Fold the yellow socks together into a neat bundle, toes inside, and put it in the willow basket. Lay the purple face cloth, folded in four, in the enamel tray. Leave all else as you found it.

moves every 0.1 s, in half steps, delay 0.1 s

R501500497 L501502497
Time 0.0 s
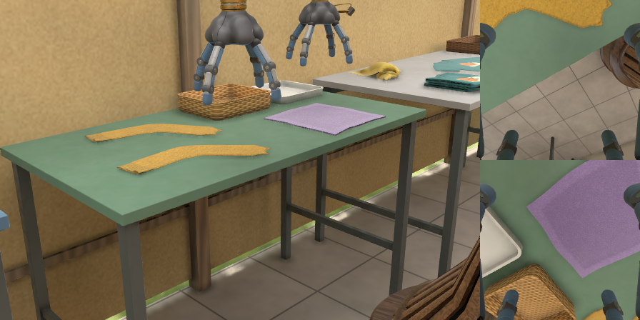C518 R568560715500600500445500417195t500390679i609500679m500609679r391500679e672495705 L499557574500600500555500583195t500610679i610500679m500390679r390500679e597492607

B502502498
B509509494
B517517487
B526525481
B533532476
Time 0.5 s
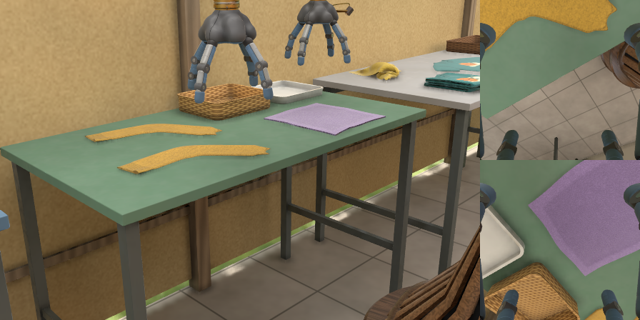C518 R563560717500600500441500419195t500390679i609500679m500609679r391500679e667495703 L488557579500600500559500581195t500610679i610500679m500390679r390500679e589492607

B539537473
B542540469
B544542467
B545543467
B544541469
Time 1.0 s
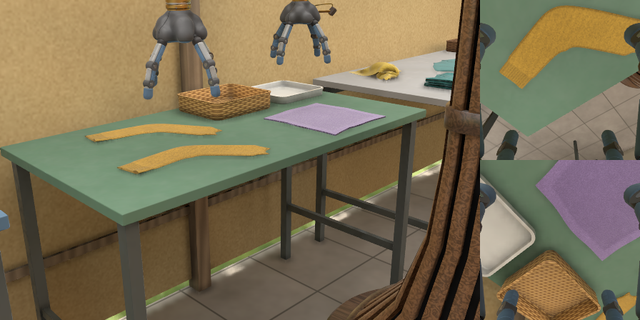C518 R550560723500600500432500426195t500390679i609500679m500609679r391500679e651495697 L460557593500600500568500574195t500610679i610500679m500390679r390500679e562492611

B540538471
B535534474
B529528478
B521521484
B513513490
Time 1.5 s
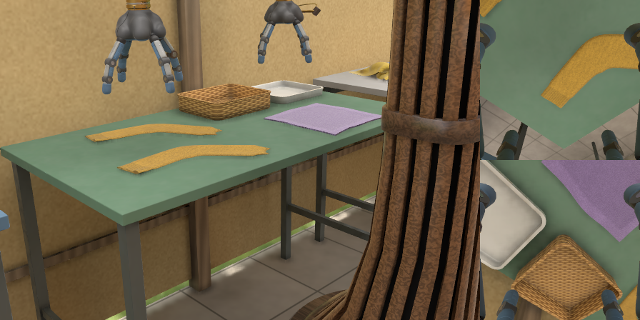C518 R539560729500600500426500433195t500390679i609500679m500609679r391500679e638495693 L438558608500600500574500567195t500610679i610500679m500390679r390500679e542492617

hold
hold
B500500500
Li503500499r497500499
Li513500495r487500495
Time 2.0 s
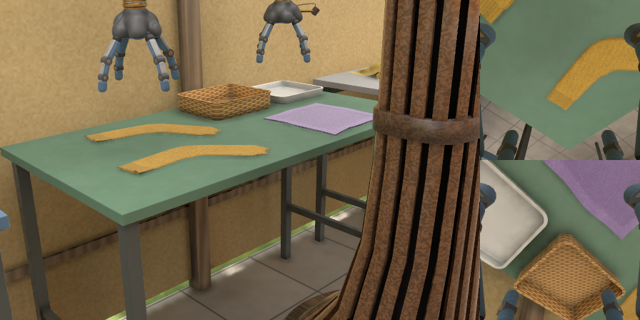C518 R540560729500600500425500433195t500390679i609500679m500609679r391500679e637495693 L437557609500600500575500567195t500610679i610500679m500390679r390500679e541492617

Li523500489r477500489
Li529500483r471500483
Li522500484r478500484
Li511500491r489500491
Li505500496r495500496
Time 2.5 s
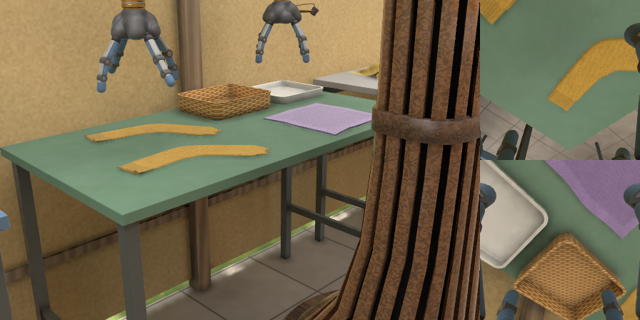C518 R539560729500600500426500433195t500390679i609500679m500609679r391500679e637495693 L437557609500600500574500567195t500610679i640500663m500390679r360500662e540492617

Lr497500497
Li505500496r495500496
Ri503500499r497500499
Ri513500494r487500494
Ri523500489r477500489 Li501500498
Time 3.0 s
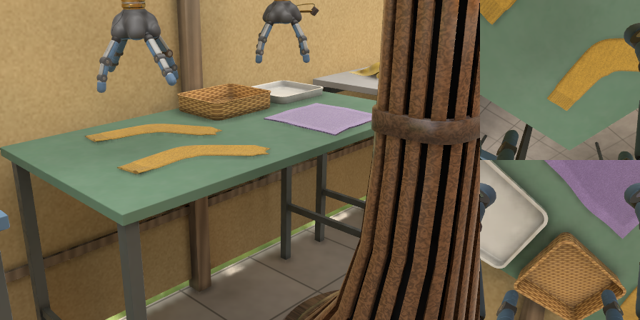C518 R539560729500600500426500433195t500390679i618500676m500609679r382500676e637495693 L437557610500600500574500567195t500610679i644500659m500390679r354500658e540492617

Ri530500482r470500482
Ri521500487r479500487 Li504500497
Ri513500489r487500489
Li503500497
Ri504500496r496500496
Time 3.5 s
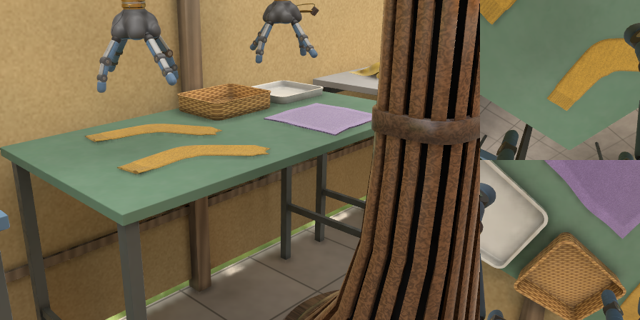C518 R539560729500600500426500433195t500390679i641500662m500609679r359500662e637495693 L437557610500600500574500567195t500610679i646500657m500390679r354500658e540492617

Ri504500496r496500496 Lt500499500m500501500
R489504483500512500500t500506500m500494500 L489508509500502500500t500494500m500506500
R473508460500532500500t500512500m500489500 L473516527500504500500t500488500m500512500
R454512437500546500500t500512500m500489500 L457526546500506500500t500489500m500511500
R440516420500548500500t500509500m500489500 L444532561500506500500t500491500m500511500
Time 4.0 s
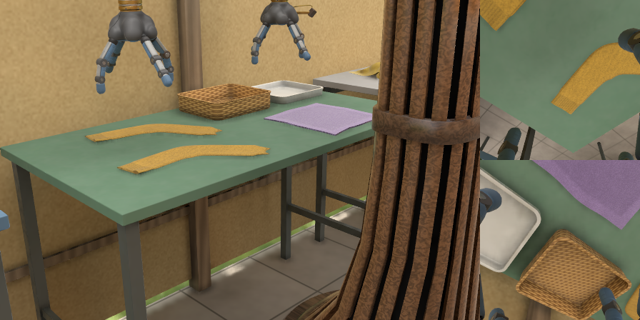C518 R534561722500600499413499450177t500402679i641500662m500599679r359500662e632500688 L431560616500600499576500565177t500598679i646500657m500402679r354500658e535491618

R451514434502534499500t500506500m500489500 L454526548501506502500t500494500m500511500
R479508468502514499500t500505500m500489500 L480512519t500495500m500511500
R499502493t500505500m500489500 Lt500495500m500511500
Rt500507500m500489500 Lt500493500m500511500
Rt500508500m500489500 Lt500492500m500511500
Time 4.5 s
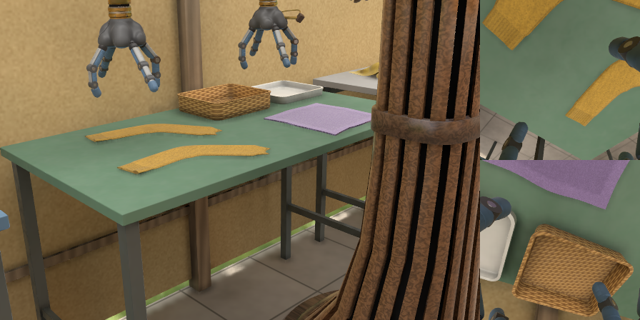C518 R527563713500600500406500465150t500412679i641500662m500582679r359500662e626503684 L426563622500600500578500563150t500588679i646500657m500419679r354500658e530490619

Rt500508500m500489500 L499502498t500492500m500511500
Rt500508500m500489500 Lt500492500m500512500
R497502497t500508500m500488500 L497504497t500492500m500512500
Rt500508500m500488500 L499504496t500492500m500512500
Rt500508500m500488500 Lt500492500m500512500
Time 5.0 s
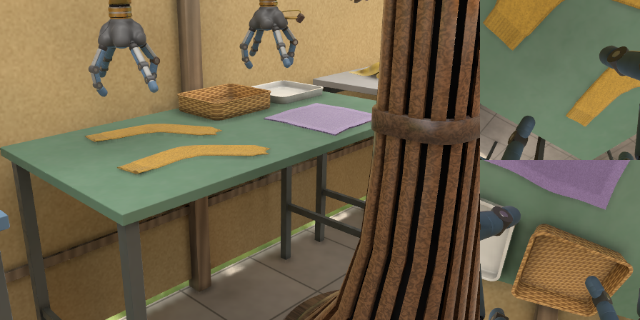C518 R527564713500600500407500464119t500425679i641500662m500564679r359500662e626503684 L425564622500600500578500563119t500575679i646500657m500436679r354500658e529490619

Rt500509500m500487500 Lt500491500m500512500
Rt500511500m500487500 Lt500489500m500513500
Rt500512500m500487500 Lt500488500m500513500
Rt500512500m500487500 Lt500488500m500513500
Rt500513500m500487500 L497500503t500487500m500513500
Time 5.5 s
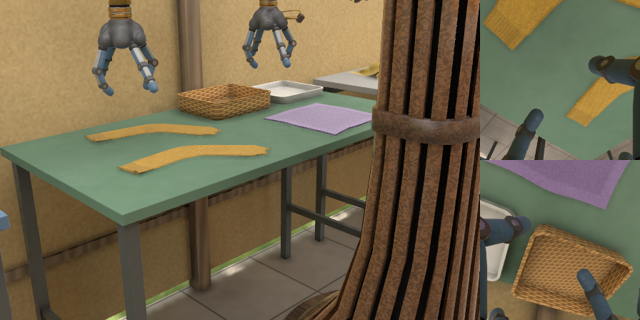C518 R527564713500600500407500464082t500443679i641500662m500545679r359500662e626503684 L425564622500600500578500563082t500557679i646500657m500456679r354500658e529490619

Rt500513499m500486499 L489496506501500502500t500487500m500513500
Rt500513499m500493499 L482492512503500503500t500487499m500506499e484498500
Rt500513500m500494500 L476488518504500505500t500487499m500507499e481502495
Rt500511500m500496500 L468484521505500506500t500487500e476502493
Rt500508500m500499500 L462482526505500506500t500495500m500501500e472504492
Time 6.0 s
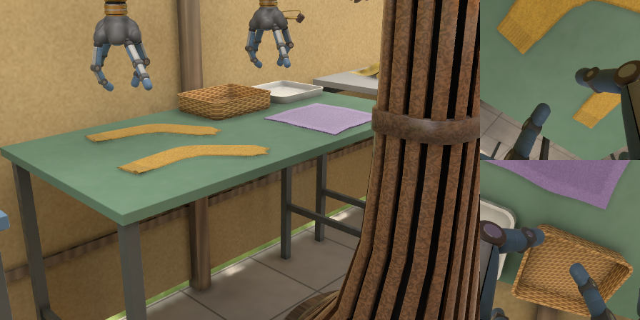C518 R527564713500600500407500464046t500465679i641500662m500531679r359500662e626503684 L418561627496600502578501563045t500534679i646500657m500469679r354500658e525490618

Rt500504498i504500496m500490496r496500496 L459480529506502508500t500496498i498500502m500510497r502500502e468504490
R502500499t500501500i505500495m500499500r495500495 L457480533506502508500t500498500i501500500m500501500r500500499e467504488
Rt500502499m500498499 L455478534506502508500t500496499i499500500m500504498r501500500e464504485
Rt500508497i503500497m500491495r497500497 L457480536506502508500t500490496i496500503m500512494r503500502e462506482
Rt500500501i506500495m500502501r494500495 L457480536506504508500t500498501i500500499m500497502r496500497e461508481
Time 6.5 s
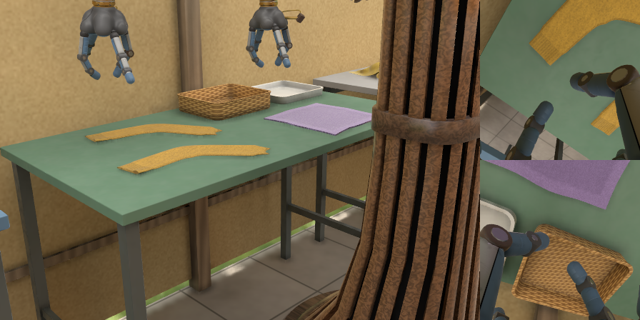C518 R527563714500600500407500464031t500472676i639500663m500523675r361500663e626503684 L406555637490599507579504561027t500526676i639500663m500479675r361500664e516491615

Rt500499501m500500501 L461484535506504508500t500499500i503500497m500502500r495500496e461510478
Rt500504499i503500497m500494498r497500497 L465488534507504505500t500504503i503500497m500491504r497500497e463508476
Rt500500501i503500497m500502500r497500497 L471494531505504503500r495500496e461508475
Rt500499501m500506502 L476498528503504503500e463510471
L482504525i505500496e465510470
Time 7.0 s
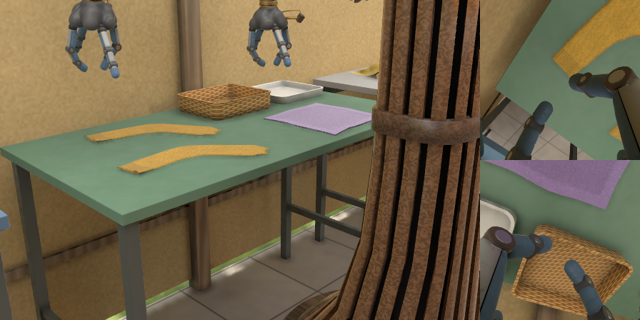C518 R527564714500600500407500464035t500471678i645500658m500526677r355500658e626503684 L397552646488599509581505559040t500530679i637500665m500471679r355500658e505493608

L488512520503504500500i506500495e466510468
L494520515502504499500e469510469
L500526510499504498500i505500496e472508469
L505532506497502497500i505500496e473508468
L510536502498502494500i505500496e475510469
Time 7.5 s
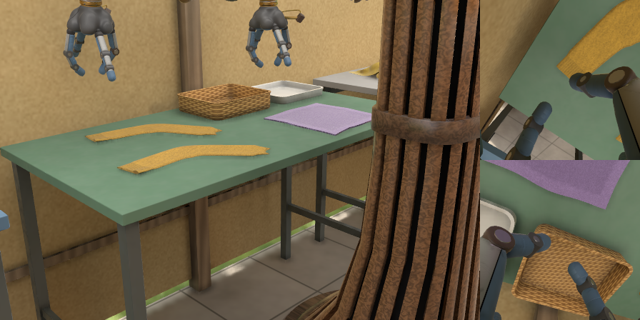C518 R527563714500600500407500464039t500470678i646500658m500529678r354500658e626503684 L396558650490599508582504556040t500530679i642500661m500470679r354500658e497496600

L513538497498502494500i504500496e477510472
L516540492498502494500e481508471
L518538490496500493500i503500497e484504474
L518538488495500494500i505500496e485504479
L517536486496500495500e488506479
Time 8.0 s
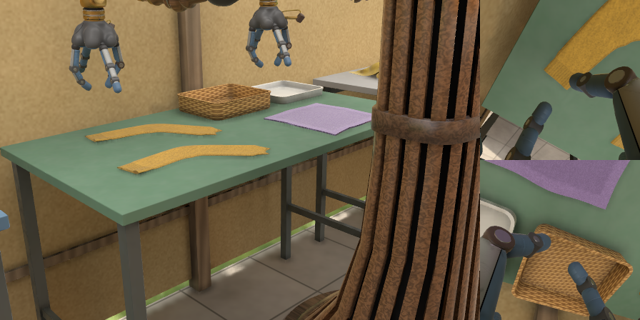C518 R527563713500600500407500464039t500470678i646500658m500529678r354500658e626503684 L400569648496600503583502556040t500530679i644500660m500470679r354500658e493498592

L517532486498500494500i502500498e489504483
L514526489498500494500e490502488
L512522490497500497500e491502489
L511516491497500497500e494500492
L508510494
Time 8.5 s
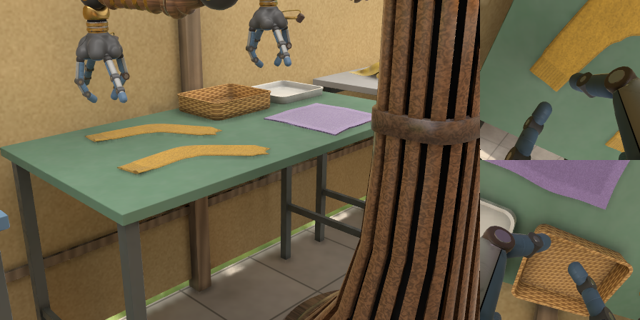C518 R527563713500600500407500464039t500470678i646500658m500529678r354500658e626503684 L404575646500600500583500556040t500530679i646500658m500470679r354500658e491500588

hold
hold
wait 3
L504498499
hold
hold
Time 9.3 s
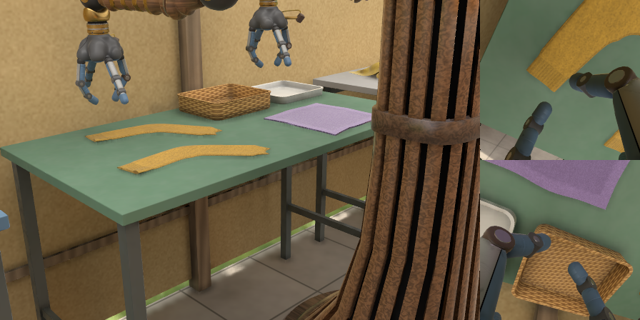C518 R527563713500600500407500464039t500470678i646500658m500529678r354500658e626503684 L404576645500600500583500556040t500530679i646500658m500470679r354500658e492500588

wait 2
R500500497500502500500
R497500497
R492498496501502502500
R487498497501504502500
R483496496501506502500
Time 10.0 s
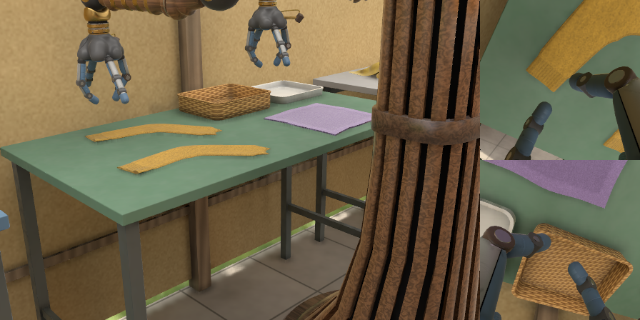C518 R525563713500600500406500466039t500470678i646500658m500529678r354500658e625503684 L405576645500600500583500556040t500530679i646500658m500470679r354500658e492500588

R479496494501506502500
R476494493503508503500
R474494493503510503500e477504491
R471494490501510504500e473506489
R469494487501512504500e472502492
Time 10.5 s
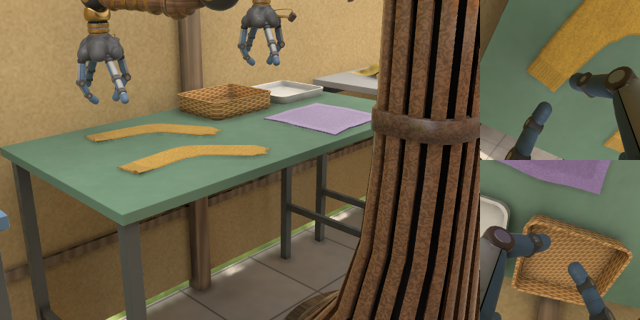C518 R519561712498600501404498473039t500470678i646500658m500529678r354500658e619503683 L405576645500600500583500556040t500530679i646500658m500470679r354500658e492500588

R466494487503514503500e470502491
R462494485503514503500e465502490
R461494481501514504500e467502488
R459494479501514504500e467502485
R460494476501516504500e466504484
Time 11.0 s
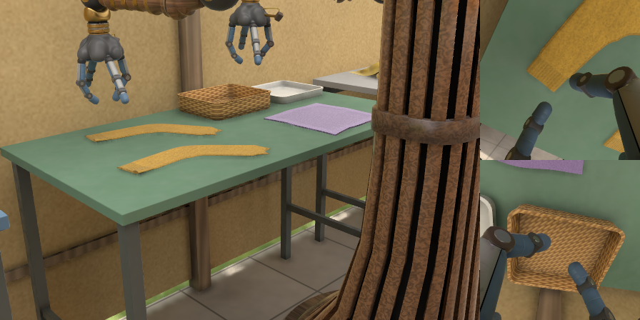C518 R508560708495600503401496486039t500470678i646500658m500529678r354500658e610504679 L404576645500600500583500556040t500530679i646500658m500470679r354500658e492500588

R458494475501518504500e465504482
R460496473501518504500e465504480
R462500469499518506500e465504477
R462500466499518506500e467504475
R462500464498518504500e466504474
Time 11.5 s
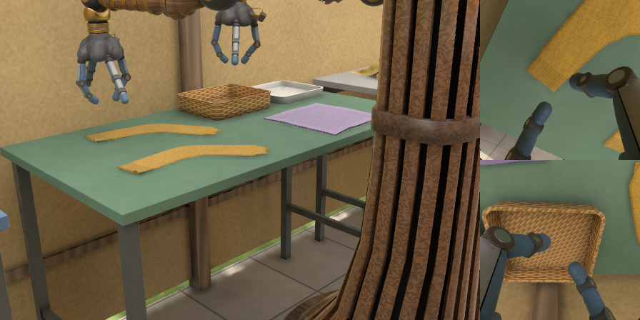C518 R496558701492600503400492504039t500470678i646500658m500529678r354500658e601505673 L404576645500600500583500556040t500530679i646500658m500470679r354500658e492500588

R464502462500520503500e466504474
R468506461500520503500e469504471
R470508460497520503500e472504469
R473510458497520503500e472504469
R474512456498520501500e473504468
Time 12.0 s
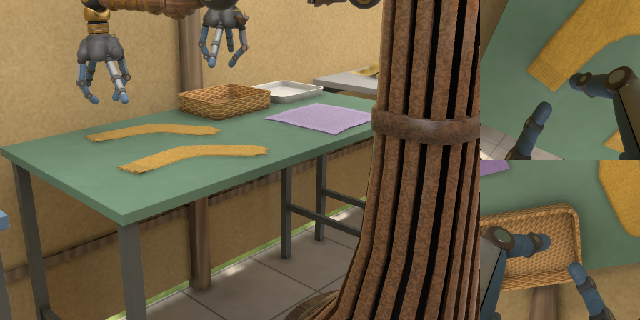C518 R486559691491600502403491523039t500470678i646500658m500529678r354500658e593507665 L404576645500600500583500556040t500530679i646500658m500470679r354500658e492500588

R479512455498520501500e476504468
R482514456497520500500e479504468
R484516456497518500500e479504468
R487516456497518500500e482504468
R492516455499518498500e485504469
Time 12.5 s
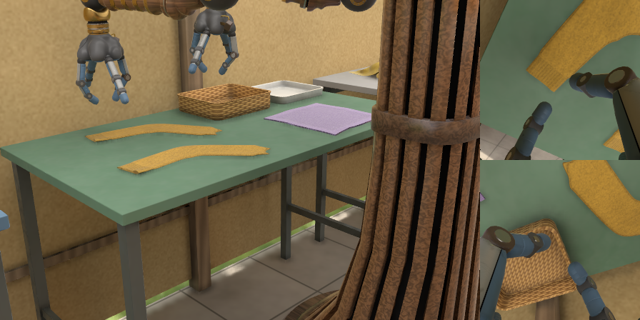C518 R481563679492600502409492541039t500470678i646500658m500529678r354500658e587508656 L404576645500600500583500556040t500530679i646500658m500470679r354500658e492500588

R496518457499516498500e486504470
R497520458497516497500e489504470
R498520463497516497500e488504473
R498520463499514498500e491504474
R502518465499514498500e492502475
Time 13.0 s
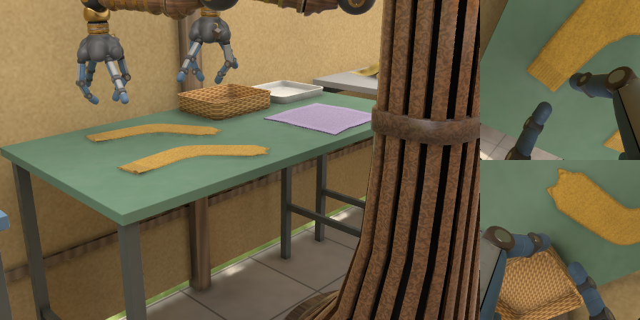C518 R479568667495600501417496555039t500470678i646500658m500529678r354500658e584509647 L404576645500600500583500556040t500530679i646500658m500470679r354500658e492500588

R505518468500514497500e495502478
R506518469500512497500e495502481
R506516472499510498500e495502481
R507514476499510498500e494502484
R506514479500508497500e494502487
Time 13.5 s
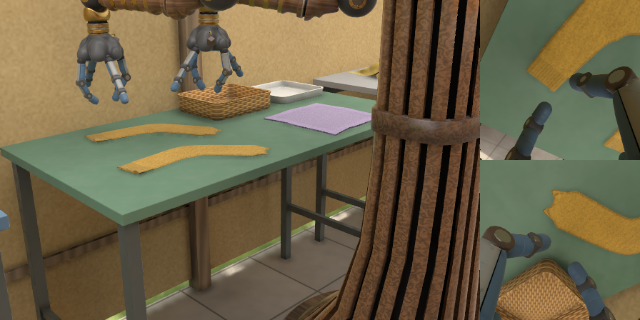C518 R480573658498600500424498565039t500470678i646500658m500529678r354500658e584510642 L404576645500600500583500556040t500530679i646500658m500470679r354500658e492500588

R506512482500506497500e495500488
R506510485499506498500e497500490
R505508488
R505506491500502500500
R503504495500502500500
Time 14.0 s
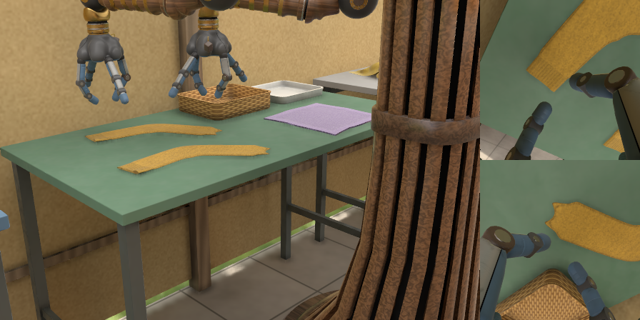C518 R480575655500600500427500569039t500470678i646500658m500529678r354500658e584511639 L404576645500600500583500556040t500530679i646500658m500470679r354500658e492500588

R503502497
hold
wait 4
R506500501
hold
hold
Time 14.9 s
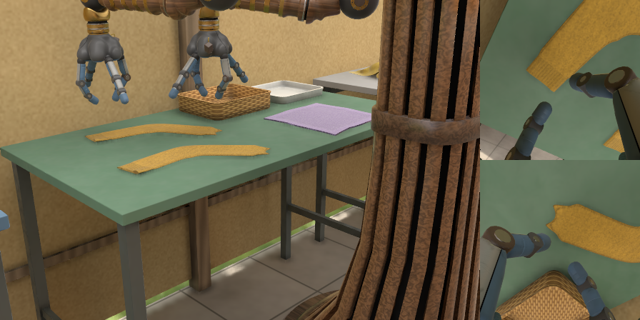C518 R481576655500600500428500569039t500470678i646500658m500529678r354500658e584511639 L404576645500600500583500556040t500530679i646500658m500470679r354500658e492500588

R502506499 L502504499
R496530498 L496530495
R489558496 L489558493500498500500
R482578494 L484578493
R479584494 L481582492
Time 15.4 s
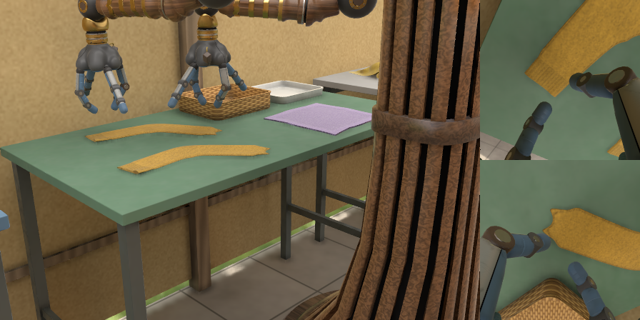C518 R478587654500600500428501569040t500470678i646500658m500529678r354500658e581510639 L402587644501600500583500556040t500530679i646500658m500470679r354500658e488498589

R483576496501498502500 L486576493
R493566498 L492562496
R499548498 L497546497500498503500
R502534499 L502532499
R502518499 L503516500501500502500
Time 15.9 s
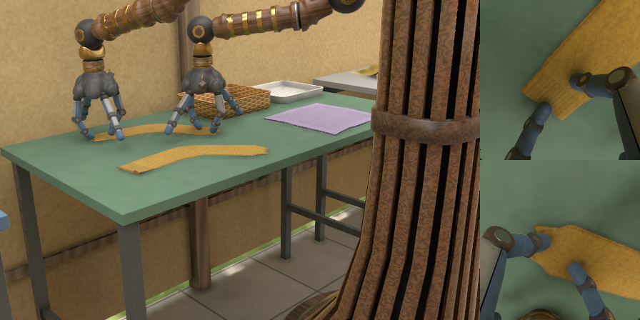C518 R475602653500600500427500569038t500471678i646500658m499528678r354500658e576507639 L399601643500600499582500557038t500529678i646500658m499471678r354500658e479491591

R504516499500500500500t500501500i499500501m501499500r501500501
Rt500503499i495500504m501494498r505500504 L504516499
Rt500506498i492500506m501490496r508500506
Rt500506498i492500506m500490496r508500506 Lt500502501
Ri492500506m500495498r508500506 L506514498m501498502
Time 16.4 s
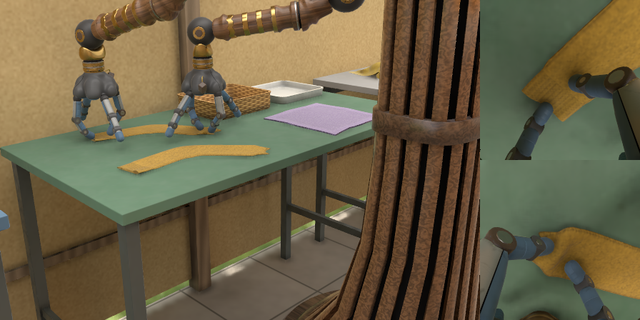C518 R476602653500600500427500569021t500479674i639500663m500519674r361500663e575506640 L399602643500600500582500557037t500528678i646500658m499472678r354500657e479490591

Rt500499501i492500506m500500501r508500506 Lm502497502
Rt500499502i492500505m500499501r508500505 Lt500500501m501500501
Rt500505499i492500505m500491496r508500505 Lt500497501m501503501
Rt500511495i492500505m500483490r508500505
Rt500511495i492500504m500483490r508500504 Lt500502501m501503501
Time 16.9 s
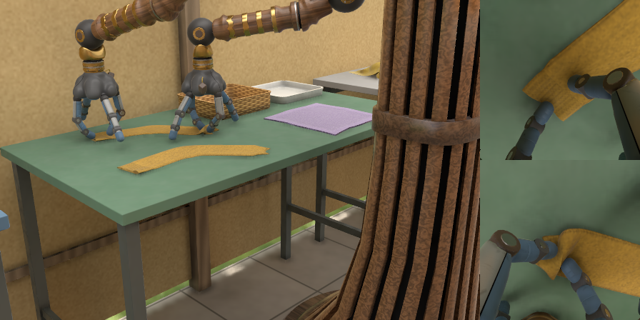C518 R476603653500600500427500569003t500487671i627500671m500509670r373500671e575507640 L399602644500600500582500557031t500525678i646500658m499475678r354500657e479491591

Ri492500504m500489494r508500504 Lm501503501
Ri493500504r507500504
Rt500507497i495500503m500490494r505500503 Lm500502501
Rt500509496i496500502m500489494r504500502 Lm500502501
Rt500510496i496500502m500488494 Lm500502501
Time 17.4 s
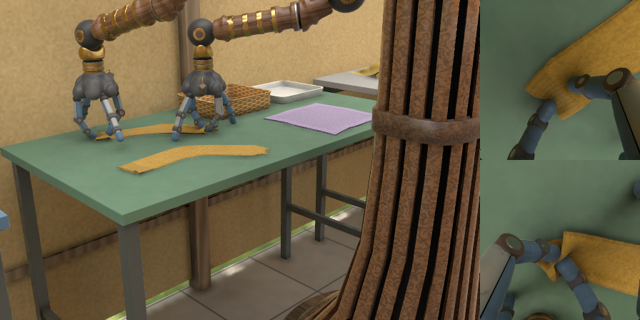C518 R476603653500600500427500569000t500487673i619500676m500507669r382500676e575507639 L399602644500600500582500557026t500526678i646500658m500481677r354500657e479491591

Rt500512495m500486493 Lm500502501
Rt500513494m500485492 Lm500502501
Rt500514493m500484491
Rm500483490 Lm500502502
Rm500482489
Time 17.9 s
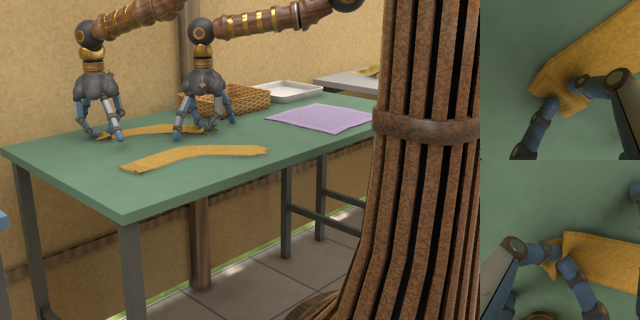C518 R476602653500600500427500569000t500489675i616500677m500508672r384500677e575507640 L399602644500600500582500557020t500526678i646500658m500486677r354500657e479491591

Lm500502502
Lm500502501
Lm500502501
Lm500502501
Lm500502502
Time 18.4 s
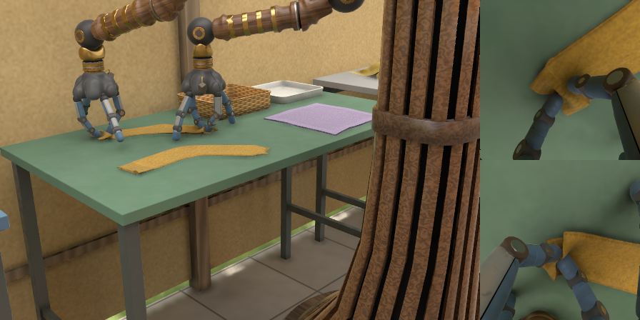C518 R475602653500600500427500569000t500489675i616500677m500508673r384500677e575507640 L399602644500600500582500557013t500526678i646500658m500493677r354500657e479491591

Lm500502503
Lm500503503
Lt500501501m500502502
Lt500492497i497500503m500508493r503500503
Lt500484493i493500506m500518486r507500506
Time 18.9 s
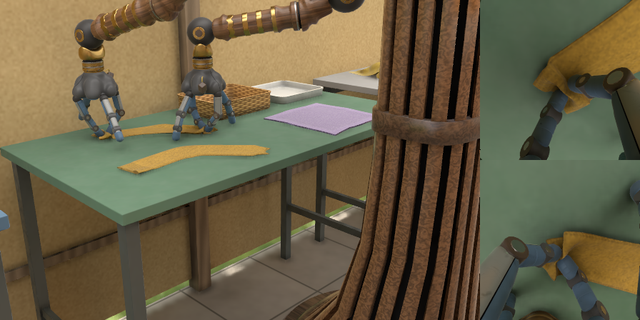C518 R475602653500600500427500569000t500489675i616500677m500508673r384500677e575507640 L399602644500600500582500557002t500525677i645500658m500503676r354500658e479491591

R505506496 L506508495t500481490i493500506m500523481r507500506
R506486492 L507486489t500484491i492500506m500523482r508500506
R510462487 L511462485i492500506r508500506
R511446485t500514491m500482487 L511446485i492500506m500524482r508500506
R511450485 L511448485i492500505r508500505
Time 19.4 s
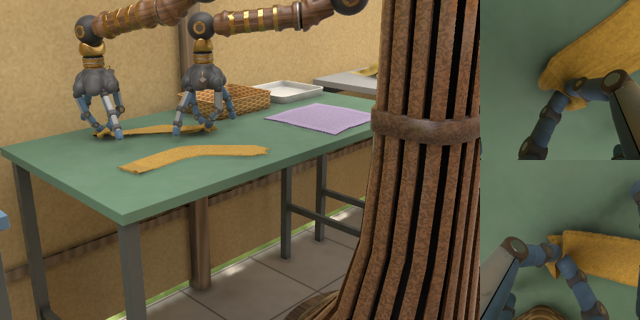C518 R477595651500600500427500569000t500489675i616500677m500507673r384500677e579509638 L400595641500600500582500557000t500522676i633500668m500502676r367500668e486497588

R508472491 L508470491i492500505r508500505
R503494497 Li494500504r507500504
L501500502i493500504r507500504
Li496500502r506500503
Lr505500502
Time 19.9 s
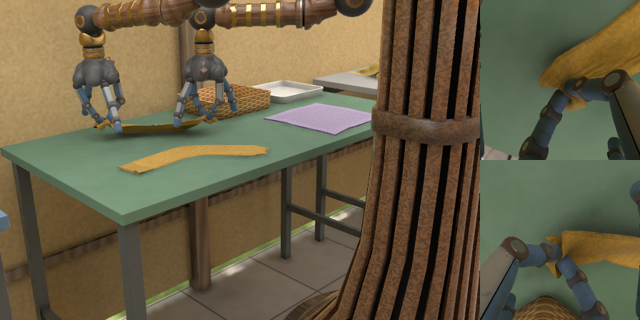C518 R477592650500600500427500569000t500489675i616500677m500507673r384500677e580509638 L401592640500600500582500557000t500522677i622500675m500503676r378500674e488499587

Li498500501r504500502
Li497500501r504500502
L504500502r504500502
Li497500501r503500501
Li496500501
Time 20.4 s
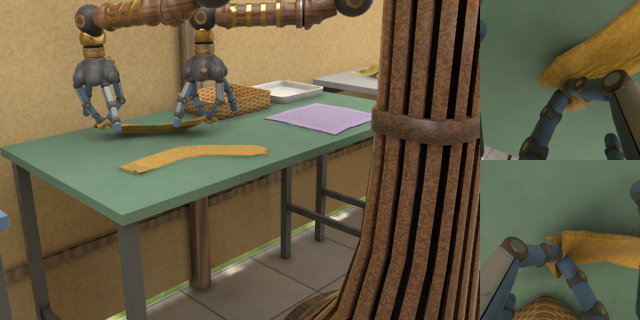C518 R477592650500600500427500569000t500489675i616500677m500507673r384500677e580509638 L401592640500600500582500557000t500522677i618500676m500503676r385500677e488499587

hold
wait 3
R505498496 L505496496
R510484487500496500500 L515482480500496500500
R518468475500492500500 L526466463500492500500
R526456463500490500500 L538452445500490500500
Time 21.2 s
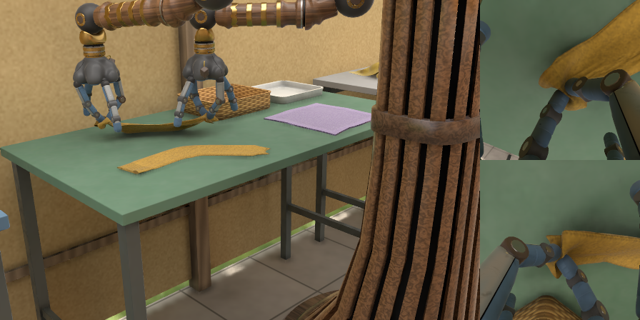C518 R478589648500600500426500567000t500489675i616500677m500507673r384500677e583511637 L403589638500600500581500559000t500522677i615500677m500503676r385500677e493503583

R532450453500490500500 L543444436500490500500
R535454445500490500500 L547450428500490500500
R539464440499490498500 L550464422499490498500
R540484436499490498500 L552486418499490498500
R542506434502490499500 L554506417499490498500
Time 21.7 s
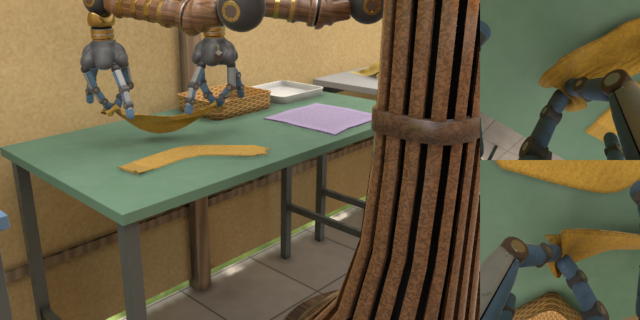C518 R488577632500600500419500559000t500489675i616500677m500507673r384500677e592515631 L416576617499600501575500567000t500522677i615500677m500503676r385500677e509514568

R542528434502490499500 L553526420499490498500
R540540439499490498500 L552540421499488498500
R537548444497490500500 L550550425499488498500
R535552445500490500500 L548552427499490498500
R533550449500494500500 L547550428
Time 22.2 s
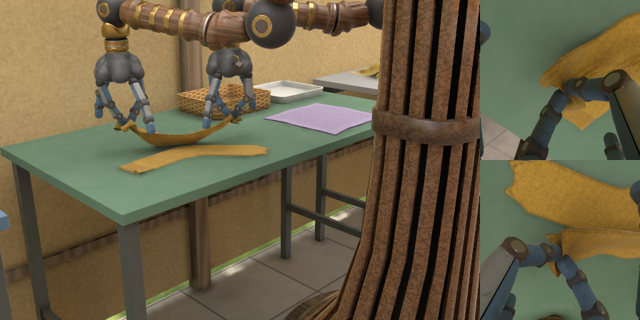C518 R497586617500600500414500552000t500489675i616500677m500507673r384500677e601518626 L428585598500600500568500573000t500522677i615500677m500503676r385500677e524520552

R532546453500496500500 L545548432500496500500
R528538459 L540544439
R525534464 L535538448
R520528473498500501500 L527528460
R515520480 L521522469
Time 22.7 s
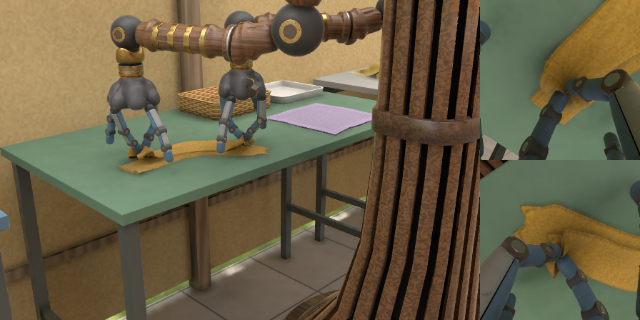C518 R504597606501600501413500549000t500489675i616500677m500507673r384500677e606519623 L438597581500600500566500575000t500522677i615500677m500503676r385500677e535521540

R508512488 L513512484
hold
hold
R503500500
hold
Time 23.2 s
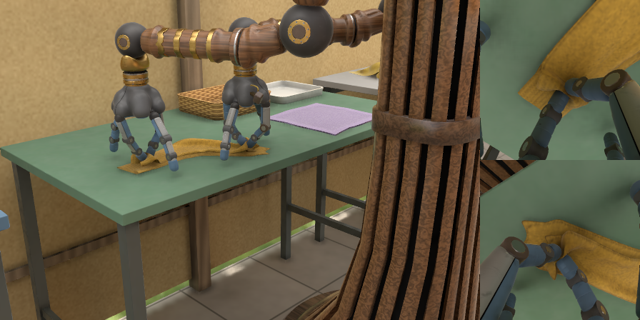C518 R506599604500600500413500549000t500489675i616500677m500507673r384500677e607519623 L440599578500600500566500575000t500522677i615500677m500503676r385500677e536521538

hold
R482480500500490500500
R459456500500476500500
R439440501500462500500
R428442500500452500500
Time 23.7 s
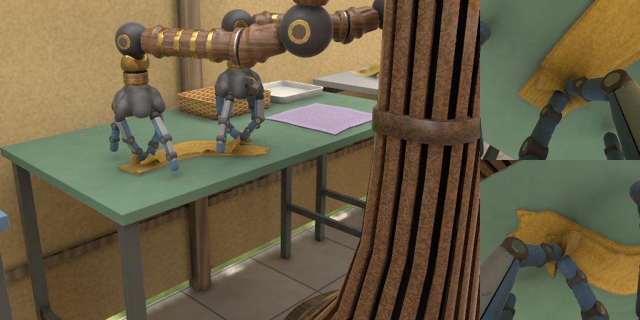C518 R497591604500600500406500534000t500489675i616500677m500507673r384500677e599517625 L440599578500600500566500575000t500522677i615500677m500503676r385500677e536521538

R416466499500448500500
R412496500499448498500
R422520502499448498500
R434534502498452501500
R453534500500470503500
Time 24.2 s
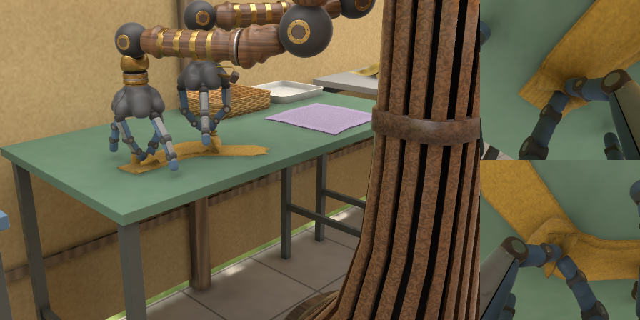C518 R475591604502600500401502486000t500489675i616500677m500507673r384500677e575508628 L440599578500600500566500575000t500522677i615500677m500503676r385500677e536521538

R467526498
R484516500
hold
hold
hold
